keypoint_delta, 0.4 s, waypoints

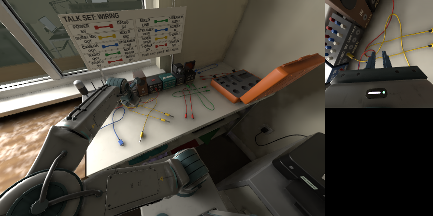R -162 465 447, 6 89 46, 85 20 -49, 19. Base. Camera 547, 0 75 66, 100 0 0

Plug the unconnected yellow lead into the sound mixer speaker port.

R531501487566500492538500464 B500500500
